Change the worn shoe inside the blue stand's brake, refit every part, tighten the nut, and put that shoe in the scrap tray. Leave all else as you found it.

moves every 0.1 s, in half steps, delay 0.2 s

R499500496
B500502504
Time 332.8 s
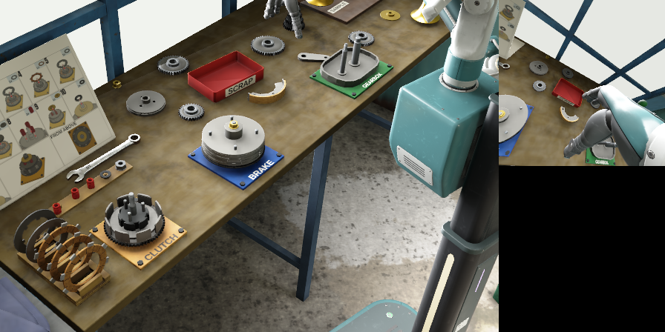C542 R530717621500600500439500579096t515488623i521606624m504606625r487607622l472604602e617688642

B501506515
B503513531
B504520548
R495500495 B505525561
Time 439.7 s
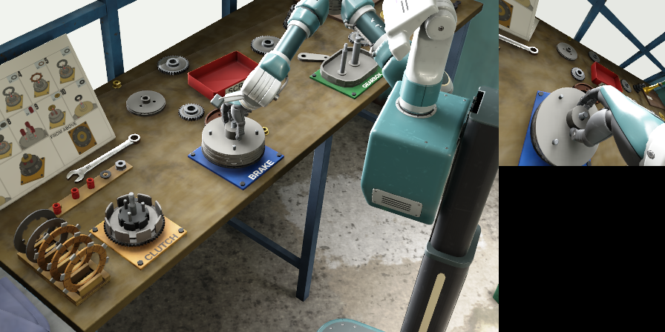C542 R502776590500600500457500590045t517517625i524577626m506576625r490543556l478542551e561695626

Rt499496500i499503500m500505500r500499504l500499504
R501498496r500497504l501498506
R501488496r500498504
R501474496t499501500l501499504
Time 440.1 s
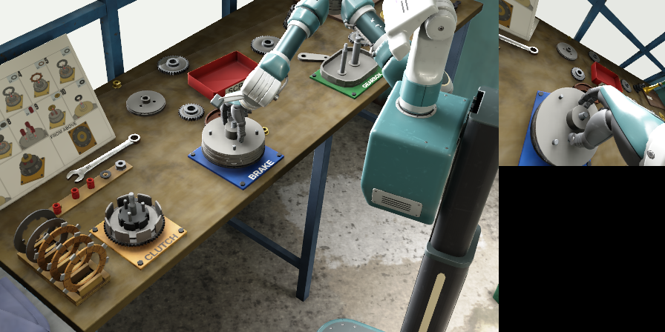C542 R502776590500600500457500590061t516509625i524585626m506584625r490541561l478540556e561695626

R500458498
R502448498r500501501
R500452498r500501501
R501462496r500501501
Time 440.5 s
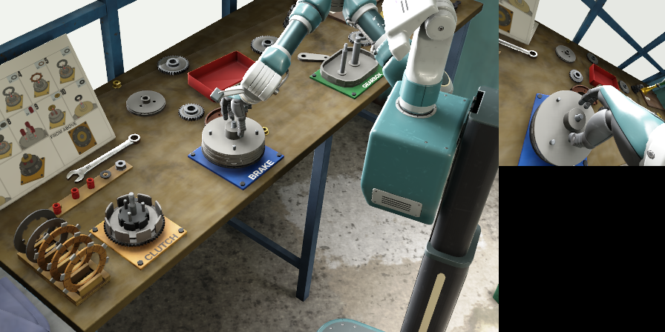C542 R501768590500600500457500590060t515509625i523584626m506584625r490539565l479539560e563691626

R501478496
Rr500500501
R500498498
hold
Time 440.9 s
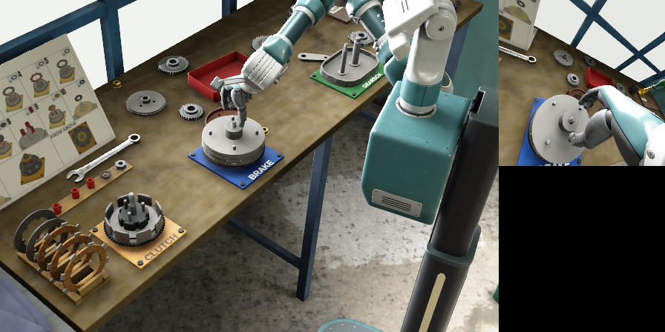C542 R501763590500600500457500590060t515509625i523584626m506584625r490540566l479539560e564689626

hold
Ri500501500
Rt500495500i499506500m499491498
Rt500488500i496513500m499473483
Rt500482499i493518499m499464464
Rt500483498i493515498m501471454
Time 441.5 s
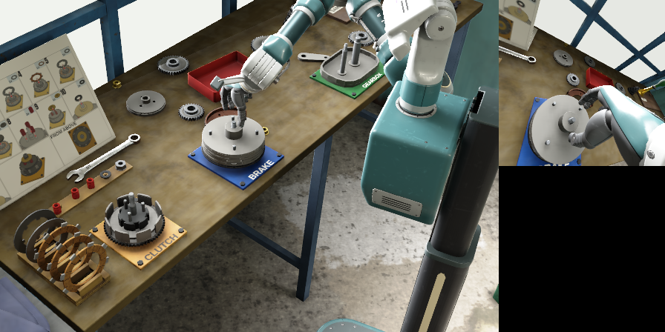C542 R501763590500600500457500590061t515507625i523588626m506579624r490540566l479539560e564689626

hold
Rm501496488
Rm500499495
hold
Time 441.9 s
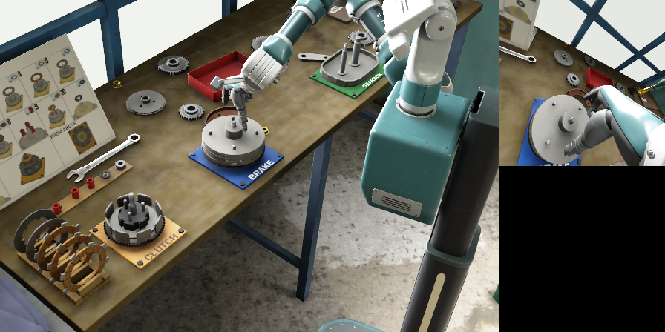C542 R501763590500600500457500590071t515488623i515605624m506544577r490540566l479539560e564689626

R502492498t500510501i500496501
R504476501t500515502i500490502
R514472513500494500500t500515499i500488501
R533488539500486500500t500512494i500486496
